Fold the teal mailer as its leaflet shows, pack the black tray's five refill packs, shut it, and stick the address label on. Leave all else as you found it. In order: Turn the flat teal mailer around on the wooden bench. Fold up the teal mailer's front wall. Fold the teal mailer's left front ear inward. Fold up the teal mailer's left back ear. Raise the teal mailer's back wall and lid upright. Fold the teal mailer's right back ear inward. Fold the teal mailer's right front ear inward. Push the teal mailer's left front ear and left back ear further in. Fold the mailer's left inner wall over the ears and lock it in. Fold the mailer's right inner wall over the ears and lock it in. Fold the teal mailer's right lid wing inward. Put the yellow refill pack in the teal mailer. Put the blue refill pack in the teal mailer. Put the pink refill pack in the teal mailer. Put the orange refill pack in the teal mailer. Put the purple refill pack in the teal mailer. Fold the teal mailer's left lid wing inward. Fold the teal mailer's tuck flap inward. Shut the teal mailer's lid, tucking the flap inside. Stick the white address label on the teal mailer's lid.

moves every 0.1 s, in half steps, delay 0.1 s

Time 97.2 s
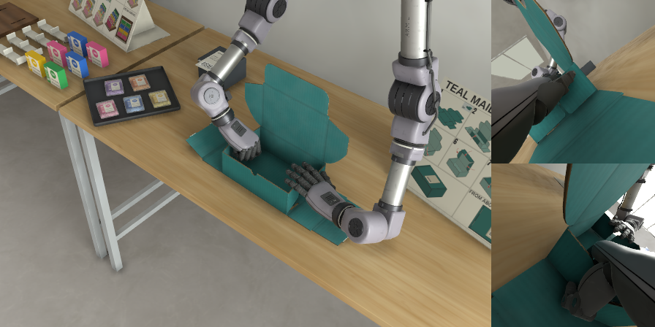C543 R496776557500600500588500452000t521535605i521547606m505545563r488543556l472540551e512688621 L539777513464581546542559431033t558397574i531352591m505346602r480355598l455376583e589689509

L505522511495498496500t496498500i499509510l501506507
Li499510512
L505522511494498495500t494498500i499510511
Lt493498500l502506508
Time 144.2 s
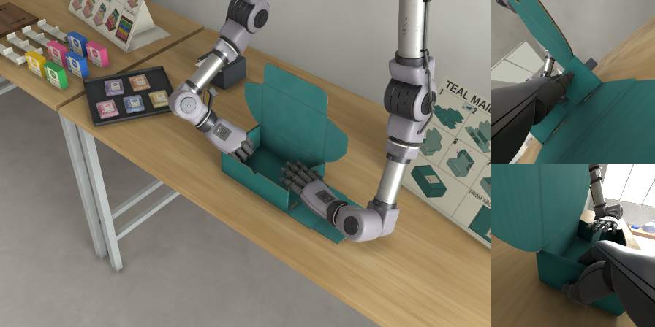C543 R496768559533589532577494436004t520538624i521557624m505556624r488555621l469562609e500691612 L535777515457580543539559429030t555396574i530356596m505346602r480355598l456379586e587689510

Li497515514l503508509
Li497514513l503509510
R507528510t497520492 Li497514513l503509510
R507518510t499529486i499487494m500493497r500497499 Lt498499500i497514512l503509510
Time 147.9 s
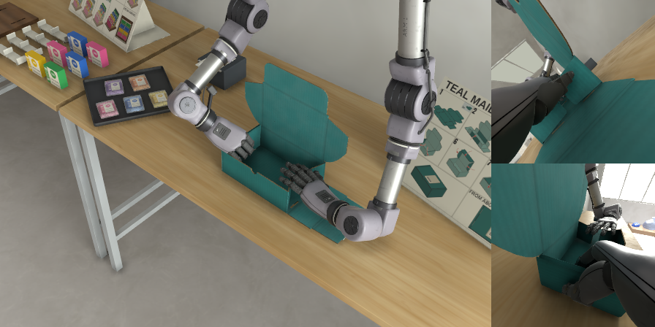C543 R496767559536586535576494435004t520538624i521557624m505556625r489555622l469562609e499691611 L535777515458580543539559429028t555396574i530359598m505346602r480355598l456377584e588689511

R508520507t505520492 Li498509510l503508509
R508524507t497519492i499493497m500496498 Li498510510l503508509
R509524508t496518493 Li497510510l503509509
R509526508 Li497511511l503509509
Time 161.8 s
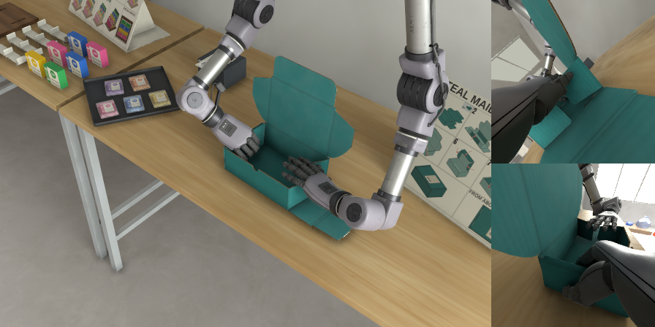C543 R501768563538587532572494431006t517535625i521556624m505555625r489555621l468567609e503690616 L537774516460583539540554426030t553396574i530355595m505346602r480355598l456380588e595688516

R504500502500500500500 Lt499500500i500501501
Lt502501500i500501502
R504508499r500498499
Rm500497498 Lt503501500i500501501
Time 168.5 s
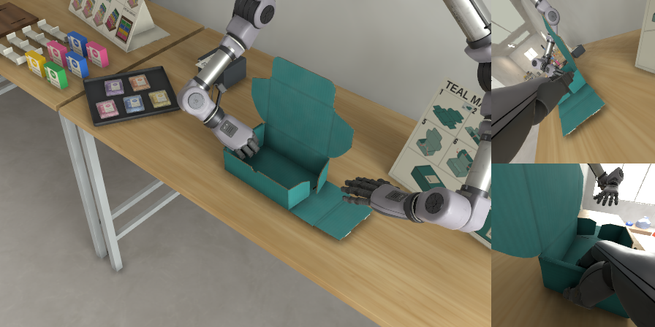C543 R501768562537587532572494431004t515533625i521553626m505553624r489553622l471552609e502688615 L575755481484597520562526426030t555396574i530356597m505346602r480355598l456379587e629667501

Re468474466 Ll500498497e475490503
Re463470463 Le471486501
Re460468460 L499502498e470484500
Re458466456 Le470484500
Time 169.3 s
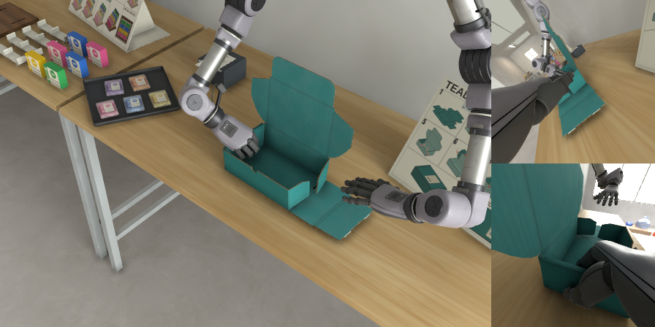C543 R501768562537587531572494431004t515533625i521553626m505553624r489553622l471552609e496675607 L575755482484597520562526426030t555396574i530356597m505346602r480355598l456379587e618660501

hold
hold
hold
hold
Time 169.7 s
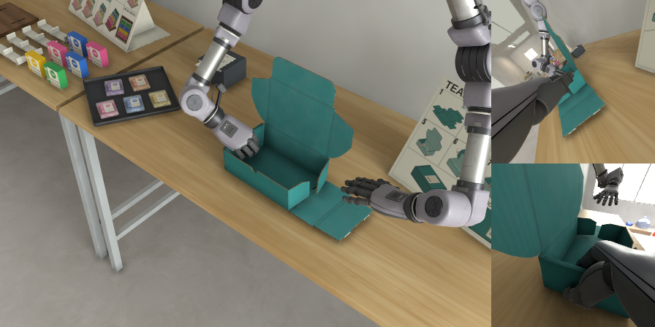C543 R501768562537587531572494431004t515533625i521553626m505553624r489553622l471552609e495674606 L575755482484597520562526426030t555396574i530356597m505346602r480355598l456379587e617660501

R502512509
R501512512 L498500501 B501500501
R503514515 L498500504 B502501502
R503514518 L498500507 B503502503
R505514521 L500500507500502500500 B504502504
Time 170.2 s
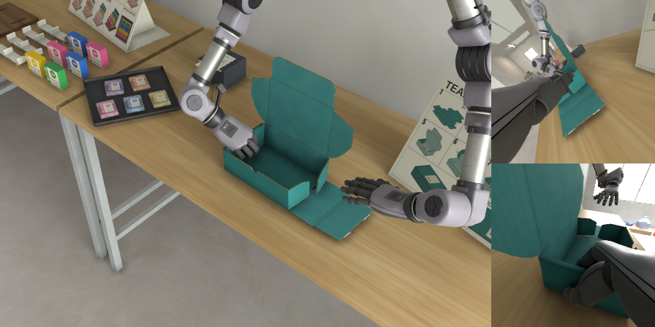C543 R501768562537587532572494431004t515533625i521553626m505553624r489553622l471552609e495674606 L575755482484597520562526426030t555396574i530356597m505346602r480355598l456379587e618660501

R507512522510504490500 L499500508 B506502505
R508512524 L498500511500502500500 B507502506
R507514527510504490500 L498500511500504500500 B507502506
R508514528510506490500 L499500513 B507503507
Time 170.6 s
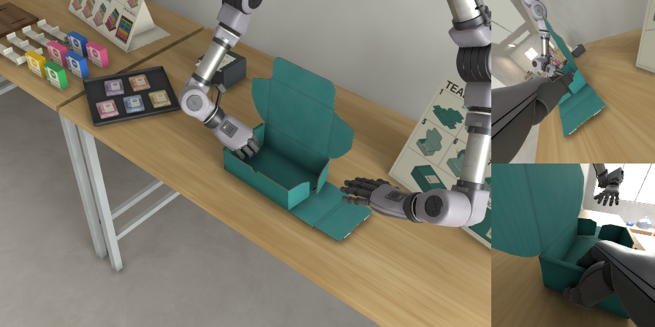C543 R501768562537587532573494431004t515534625i521553626m505553624r489552622l471552609e495674606 L575755482484597520562525426030t555396574i530356597m505346602r480355598l456379587e618660501

R509512533 L498500514501504502500 B509504508
R510514535511506492500 L499500516 B510504509
R510514535510506490500 L496498515500504500500 B510504510
R513514538510506490500 L499500518 B511504510
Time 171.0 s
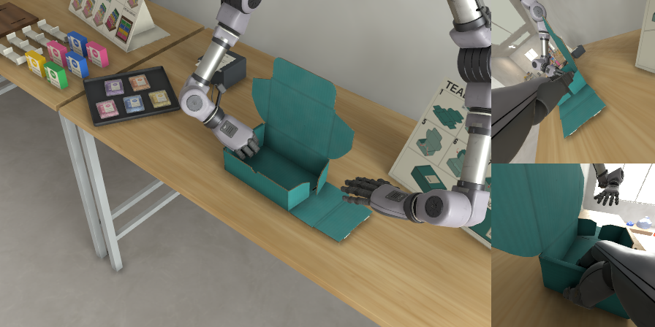C543 R501768562537587532572495431004t515533625i521553626m505553624r489552622l471552609e494673606 L575755482483597520562526426030t555396574i530356597m505346602r480355598l456379587e619660501

R512512541510506490500 L497500517500504500500l500499498 B512504511
R512514541510506490500 L499500518500506500500l500498497 B512505511
R514514542510506490500 L498500521500506500500 B513505512
R515514544510508490500 L497500520500504500500 B514505513
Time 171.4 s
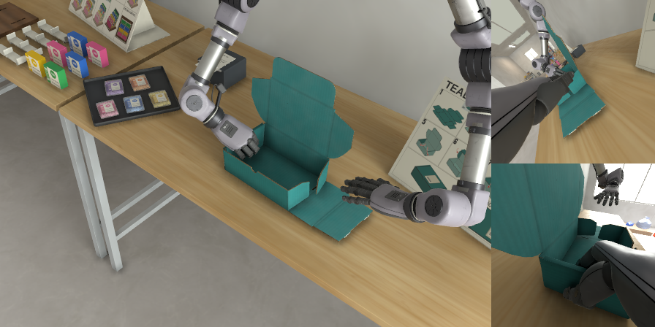C543 R501768562537587532573494431004t515533625i521553626m505553624r489552622l471552609e493672605 L575755482484597520562526426030t555396574i530356597m505346602r480355598l456379587e619660500

R514514547510508490500 L497500522500504500500 B514506513
R514514547511508492500 L498500524500506500500 B514506513
R515514548511508492500 L498500524500506500500 B515506514
R517512550510508490500 L495500524500506500500 B515506514
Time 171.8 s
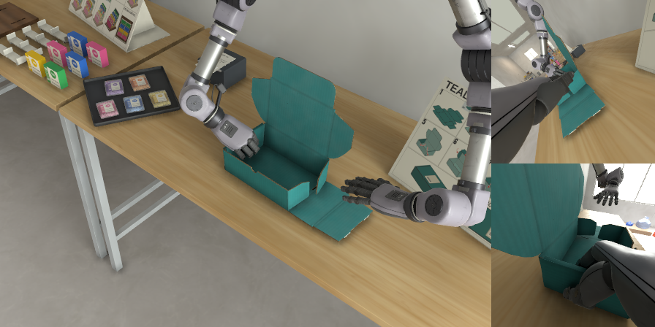C543 R501768562537587532572495431004t515534625i521553626m505553624r489553622l471552609e491670604 L575755482483597520562526426030t555396574i530356597m505346602r480355598l456379587e620660500

R517514550510508490500 L498500524500506500500 B516506515
R518514551510508490500 L498500524500506500500 B516506515
R517514550510508490500 L498500524500506500500 B516506514
R517514550510506490500 L498500524500506500500 B516506514
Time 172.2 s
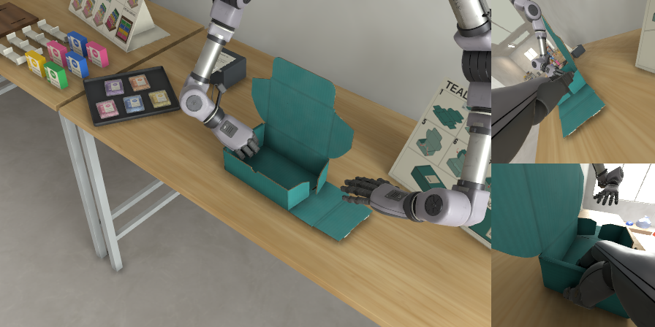C543 R501768562537587532572495431004t515534625i521553626m505553624r489553622l471552609e488667601 L575755482484597519562525426030t555396574i530356597m505346602r480355598l456379587e620660500

R517514550510506490500 L498500524501506502500 B516506515
R517512550510508490500 L498500524503506500500 B515507515
R517512550510508490500 L496500525502506499500 B515507515
R517514550510508490500 L498500524500506500500 B516506514
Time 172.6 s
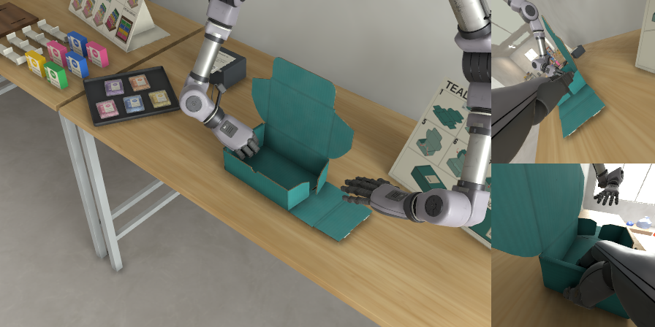C543 R501768562537587532572494431004t514533625i521553626m505553624r489552622l471552609e486664598 L575755482483597520562526426030t555396574i530356597m505346602r480355598l456379587e620660499

R518514549510508490500 L498500524500506500500 B516506514
R517514547510508490500 L497500522500504500500 B515506514
R516512545510508490500 L499500523500504500500 B514506513
R515512544510506490500 L498500521500506500500 B513505512
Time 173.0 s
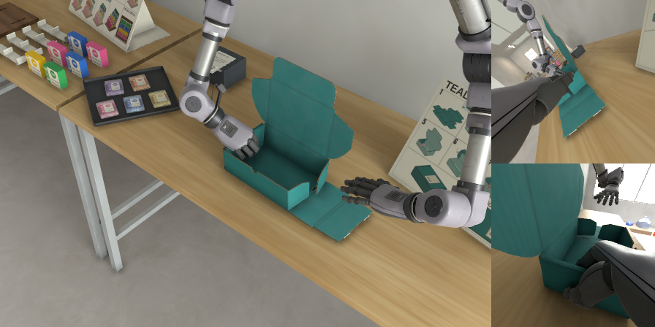C543 R501768562537587532572495431004t515533625i521553626m505553624r489552622l471552609e483661594 L575755482483597520562526426030t555396574i530356597m505346602r480355598l456379587e620659499

R516514543510506490500 L497500520500506500500l500499498 B513505513
R516514543510506490500 L498500521500504500500l500498497 B513505512
R515512541510506490500 L500500520500504500500 B513505511
R514512539510506490500 L497500517500504500500 B512504511
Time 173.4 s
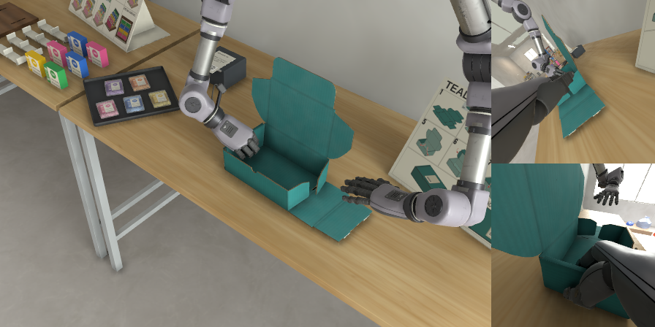C543 R501768562537587532572495431004t514534625i521553626m505553624r489552622l471552609e481659589 L575755481483597520562526426030t555396574i530356597m505346602r480355598l456379587e620659499

R513514538510506490500 L497500517500504500500 B511504510
R510514535510506490500 L499500516500504500500 B510504509
R511512532510506490500 L501500514 B509504509
R510512530 L499500513500502500500 B508503508
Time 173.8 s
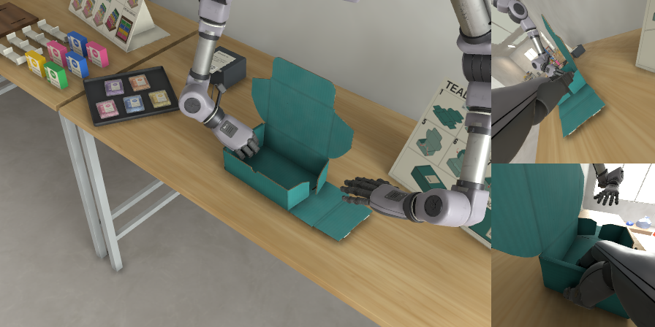C543 R501768562537587532572495431004t514534625i521553626m505553624r489552622l471552609e480657586 L575755481483597519562526426030t555396574i530356597m505346602r480355598l456379587e619659499

R510512527510504490500 L499500513500504500500 B507503507
R509512526510504490500 L498500511 B507503506
R508512524510504490500 L500500510502502499500 B506502505
R508514521 L499500506 B505502504
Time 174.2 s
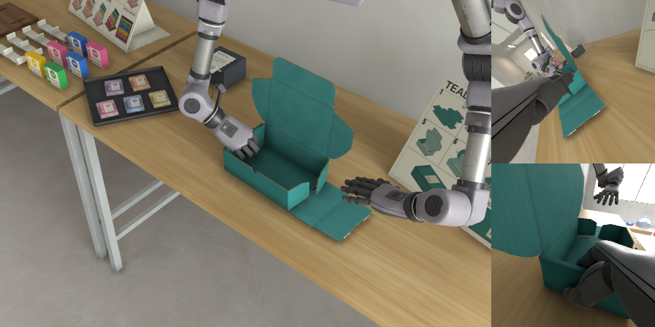C543 R501768562537587532572495431004t514534625i521553626m505553624r489552622l471552609e479656583 L575755482483597520562526426030t555396574i530356597m505346602r480355598l456379587e619659499

R506514518 L499500506500502500500 B504502504
R506512515 L501500504 B503501503
R505512514510504490500
hold
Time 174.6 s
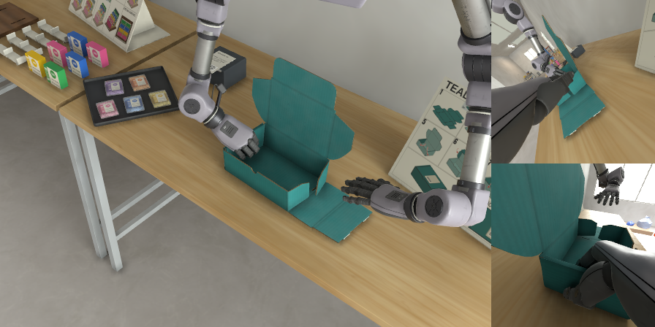C543 R501768562537587532573495431004t514534625i521553626m505553624r489552622l471551609e478656582 L575755481484597520562526426030t555396574i530356597m505346602r480355598l456379587e619659499

hold
R501500502500500500500 L524508485498498497500
L546518469495496496500
L561528458494494495500
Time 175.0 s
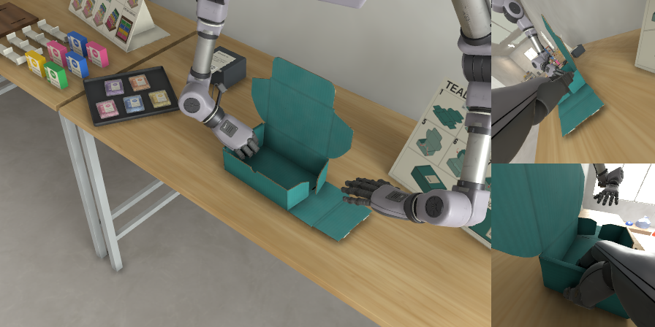C543 R501768563534589530573495431004t515534625i521553626m505553624r489552622l471551609e479655583 L578756479485597519563524426030t555396574i530356597m505346602r480355598l456379587e621658496

L559540455492494493500l500499498
Rr500497499l499500500 L551558465494496495500l500498497
L534572475495498496500
L517568485
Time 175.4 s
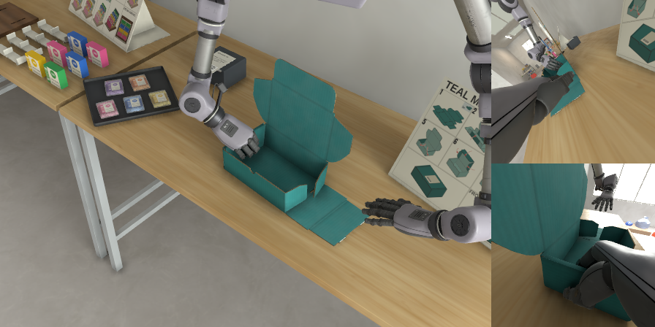C543 R501768562536588531572495431004t515534625i521553626m505553624r489552622l471551609e478655582 L590767471487598514567519428030t555396574i530356597m505346602r480355598l456379587e617662486

L507554492
L502528499
L500510500
hold
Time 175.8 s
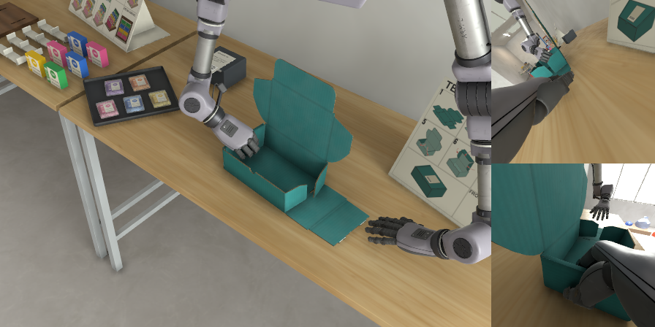C543 R501768562536588531572495431004t515534625i521553626m505553624r489552622l471551609e478655582 L592776470488598513567518428030t555396574i530356597m505346602r480355598l456379587e612665480

hold
R502506506501504494500 L483510487500504500500
R500510510501506492500 L471520477500508500500
R499510513500506490500 L473524483
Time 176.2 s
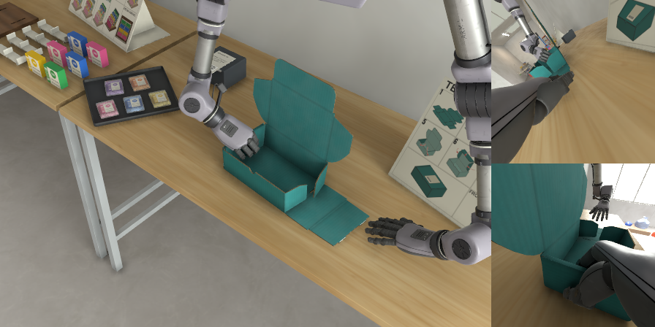C543 R501768562539587529570492429004t515534625i521553626m505553624r489552622l471552609e478656581 L589778467488598513564518426030t555396574i530356597m505346602r480355598l456379587e608667476

R501512514499506488500 L488520501
R502514513499504488500 L494514509
R501514512499502488500 L495508506
R503512510502500489500 L496504505
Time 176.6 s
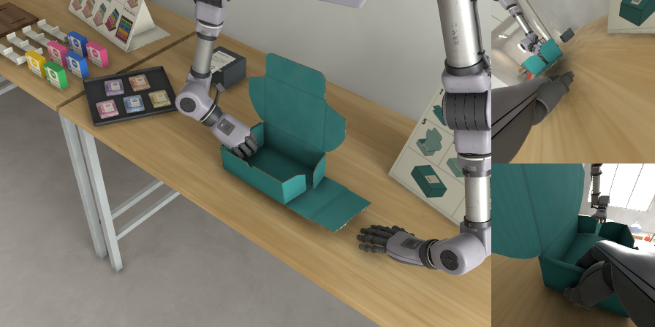C543 R501768563543587524569486428004t514534624i521553626m505553624r489553622l471552609e477657580 L586782467489598513564518425030t555396574i530356597m505346602r480355598l456379587e604668473

R503512510503500490500 L496502505
R504514509504500492500 L498500504
L496498505
L493498510
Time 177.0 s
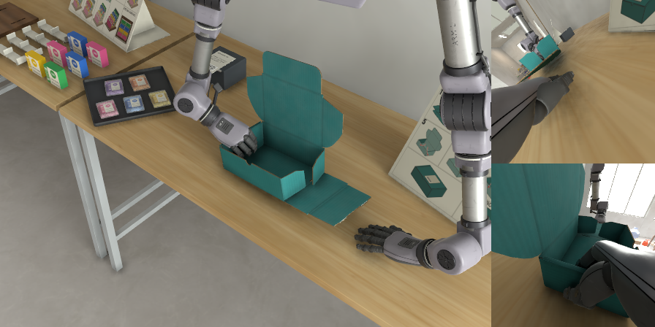C543 R500768563545587522568483429004t515534624i521553626m505553624r489553622l471552609e476658579 L585782469489598513564518425030t555396574i530356597m505346602r480355598l456379587e604669474

L486500518l500499498
L481500521l500498497
L481500524
L479500525
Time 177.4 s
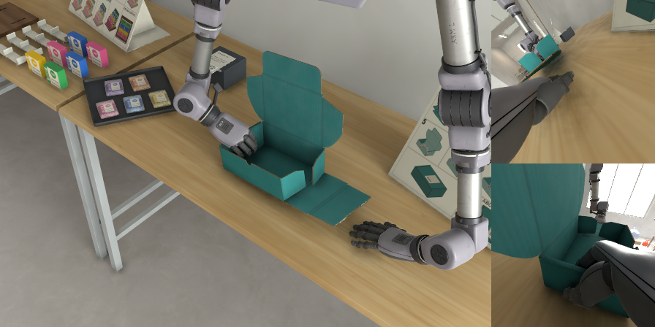C543 R500768563545587522568483429004t515534624i521553626m505553624r489553622l471552609e476658579 L582782472489598513564517425030t555396574i530356597m505346602r480355598l456379587e603669479

L479500525
L486498515
hold
hold
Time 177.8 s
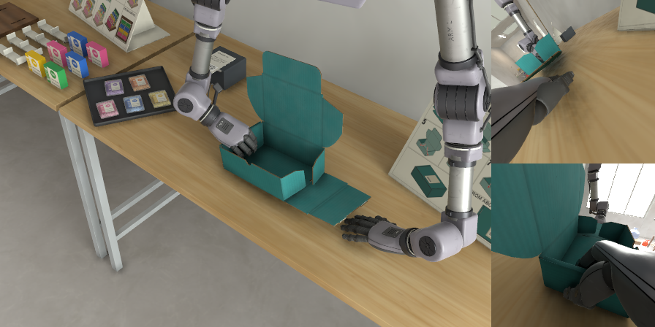C543 R500768563545587522568483429004t515534624i521553626m505553624r489553622l471552609e476658579 L578782476489598513564518425030t555396574i530356597m505346602r480355598l456379587e603669483

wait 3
L504500499
hold
L502500499
hold
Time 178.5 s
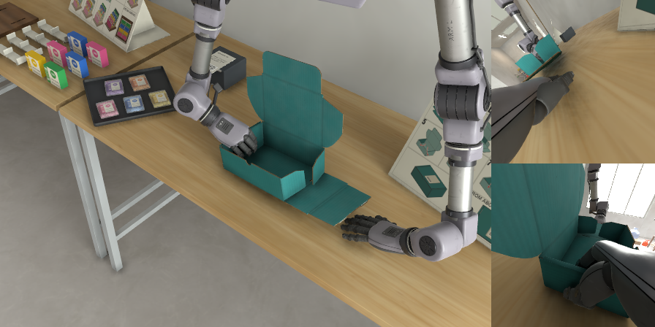C543 R500768563545587522568483429004t515534624i521553626m505553624r489553622l471552609e476658579 L578782476489598513564518425030t555396574i530356597m505346602r480355598l456379587e603669482

hold
R504514505512500499500t502515495i499491497m500497499r500497499
R504514502518500504500t501505499i500497499m500499500r500499500l500499500
R506508501519500506500t500499500i500500499m500501500r500501500l500501500
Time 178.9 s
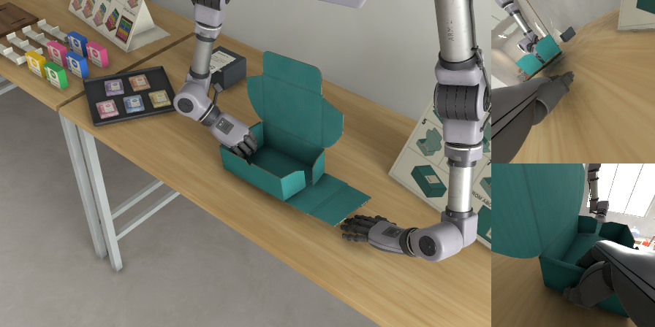C543 R500768563543587524569486429005t515534624i521553626m505554625r489553622l471552609e477657580 L578782476489598513564518425030t555396574i530356597m505346602r480355598l456379587e603669482

R504500502517502503500i500501500
R504492505512502499500m500501500r500501500l500501500 Ll500499498
R502486506t500499500i500501500m500501500r500501500l500501500 Ll500498497
R501484504500500503500t500498500i500503500m500503500r500503500l499503500
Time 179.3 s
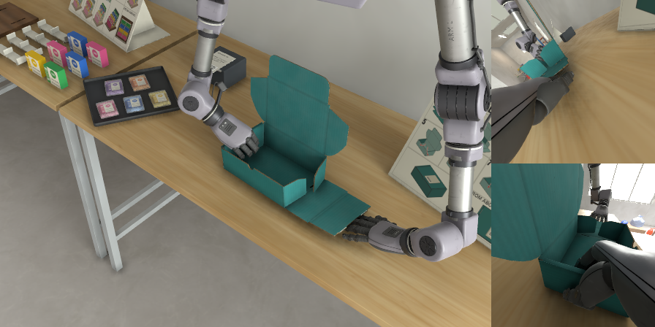C543 R501767563539587531569495428009t514531625i521555626m505555625r489555623l471554610e478654583 L578782476489598513564518425030t555396574i530356597m505347602r480355598l456379587e603669483

R501482502492500509500t500494499i501508499m500507500r499508499l498507500
R501476502487502512500t501492499i501512499m500511500r499513500l498512500
R499470498483502517500t501491500i501513500m500512501r499508499l497515500
R496462498481502521500t500491500i501512500m500512500r499512500
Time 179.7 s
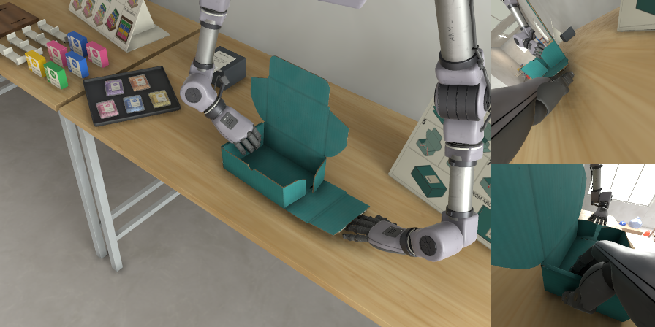C543 R500762563531592523569495428028t515523624i522567625m505566625r488566622l468566610e481647591 L578782476489598513564518425030t555396574i530356597m505347602r480355598l456379587e603669483

R496456495478500524500t500490500i501511500m500511500r499510500l498510500
R498456487474494522500t500490500i501511500m500511500r499511500l498511500
R499458478472490516500t500489500i501511500m500511500r499512500l498511500
R503460473473484510500t500489500i501510500m500511500r499512500l498512500
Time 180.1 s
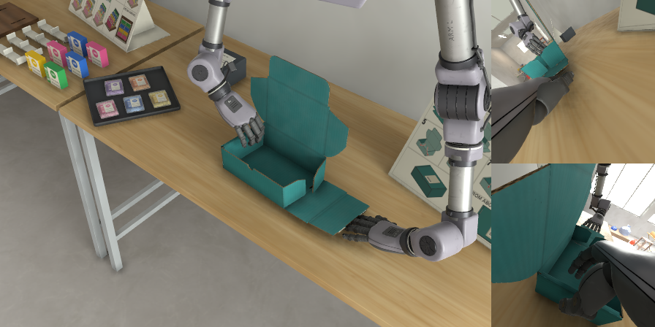C543 R499752559516599505572492431055t515511624i524581625m505581625r486580622l465581610e486636599 L578782476489598513564518425030t555396574i530356597m505347602r480355598l456379587e603669482

R509464469473480507500t500489500i501510500m500511500r499512500l498509499
R531472455476480501500t500489500i501510500m500511500r499511500l498508498
R553480441480480493500t500489500i501511500m500511500r499511500l498508497
R565492433485480486500t500489499i501507501m500511500r499511500l498509496
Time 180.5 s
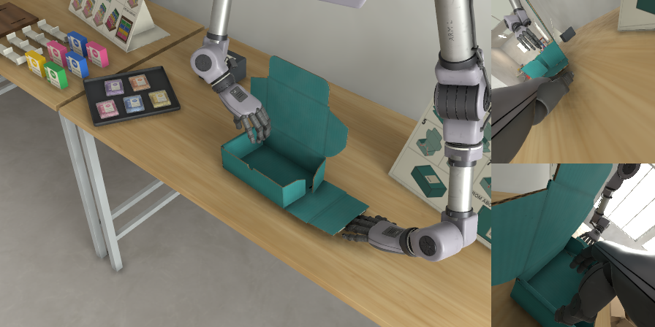C543 R504746551514599491581483444080t515498624i525593625m505593625r485593622l463591608e491635599 L578782476489598513564518425030t555396574i530356597m505347602r480355598l456379587e603669482

R568500430489484485500t500491498i501507500m500510500r499509500l498509496
R569514432493490488500t500495499i501506499m500507500r499507499
R568524433496494488500i501506499m500504500
R565530430496498491500
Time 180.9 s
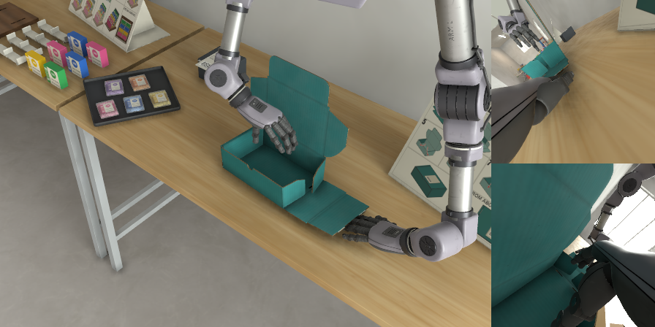C543 R521748534526596485584471454096t515488623i526604625m505606625r484605622l461601604e500644589 L578782476489598513564517425030t555396574i530356597m505347602r480355598l456379587e603669483

R560532433497500492500r500501500
R551528445498500494500 Ll500499498
R538520457 Ll500498497
R519510479499500498500
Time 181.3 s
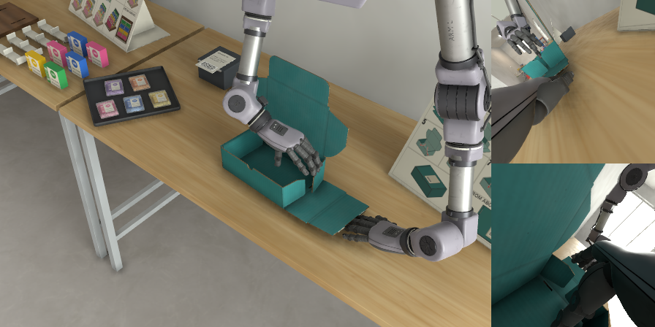C543 R533754522529594484583467455096t515488623i526604625m505606625r484606621l461601604e507651577 L578782476489598513564517425030t555396574i530356597m505347602r480355598l456379587e603669482

R505504494
R500500500
hold
hold
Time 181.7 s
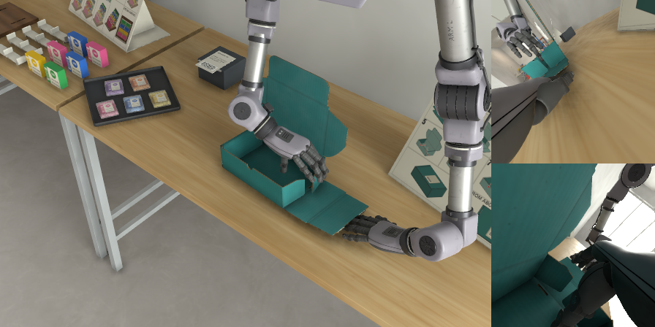C543 R534754521530594483583466455096t515488623i526604625m505606625r484606621l461601604e507651577 L578782476489598513564518425030t555396574i530356597m505347602r480355598l456379587e603669482

hold
R497502500
R496502495
hold
hold
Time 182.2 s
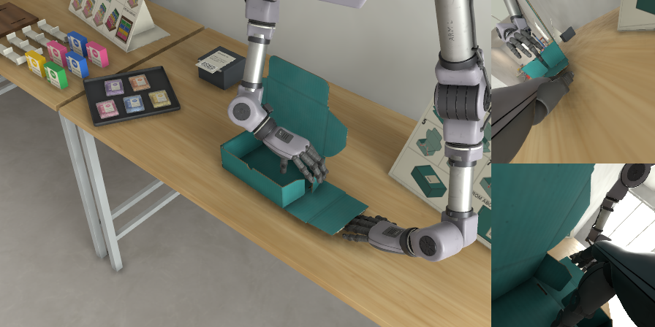C543 R533755520530594483583466455096t515488623i526604625m505606625r484606621l461601604e507652576 L578782476489598513564518425030t555396574i530356597m505347602r480355598l456379587e603669482

hold
R500526500
R500548500
R499550498
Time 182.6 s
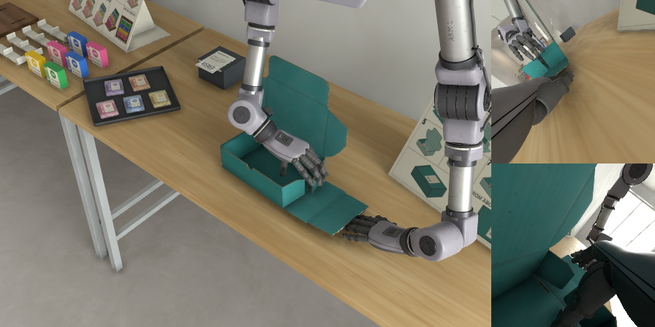C543 R533761520530594483583466455096t515488623i526604625m505606625r484606621l461601604e505655573 L578782476489598513564517425030t555396574i530356597m505347602r480355598l456379587e603669482

R500542500
R500536500
R500526500
R498514501i500502499
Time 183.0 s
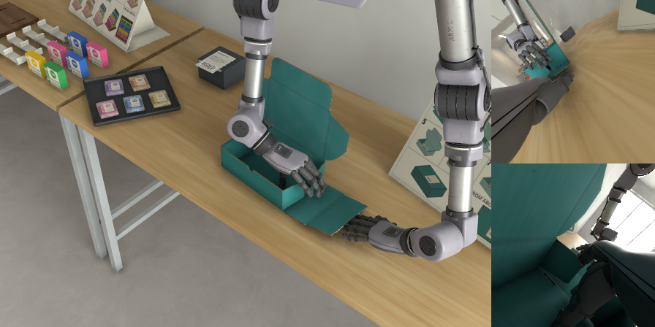C543 R533767520530594483583466455096t515488623i526604625m505606625r484606621l461601604e502659568 L578782476489598513564517425030t555396574i530356597m505347602r480355598l456379587e603669482

Rt501500500l500501499 Ll500499498
Ll500498497
Ri500504499
Ri501505498
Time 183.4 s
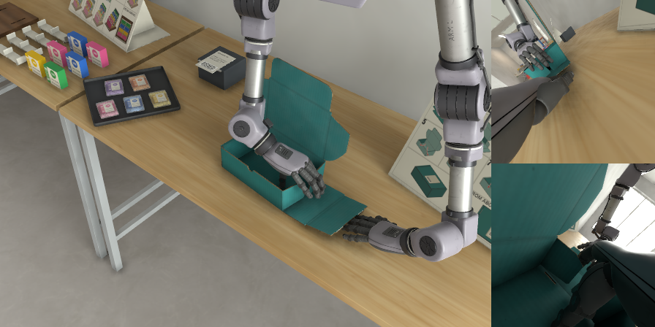C543 R533767520528595484583468455096t514489623i526603625m505606625r484606621l461599605e503659568 L578782476489598513564517425030t555396574i530356597m505347602r480355598l456379587e603669482

Ri500503499
R501508504498492494500
R503508508498484494500t502498499
R503508508496482495500
